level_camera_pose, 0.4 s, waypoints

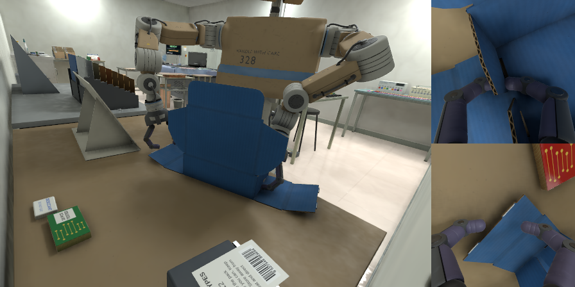R -158 329 742, 24 97 6, 94 -25 22, 47, tips 0 -32 130, 0 32 130. L 157 347 524, -30 79 -53, -69 20 69, 0, tips 0 9 128, 0 -8 130. Base. Camera 352, 3 38 93, 100 -8 0
R461582435524597506594475522047t500500500i500500500 L539587381470579447431520569000t500500500i500500500 B500500500

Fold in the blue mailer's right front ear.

R461585435524597506595476521048 L539589382470579447432522570000t500489493i500523485
